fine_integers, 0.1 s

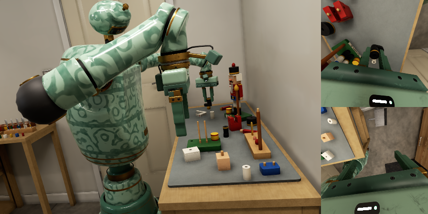R 366 -435 1091, 0 0 -100, 0 -100 0, 110. L 433 341 955, 0 0 -100, -96 28 0, 25. Base. Camera 425 -958 1255, -19 95 -23, 97 16 -15
36604,-43517,109066,31406,17,-16,11000,43289,34060,95544,-18784,25135,37,2460,0,0,0

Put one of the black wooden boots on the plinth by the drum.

36622,-43530,109065,31411,15,-4,11000,42692,27798,96513,-14427,27900,54,41,2,14,3
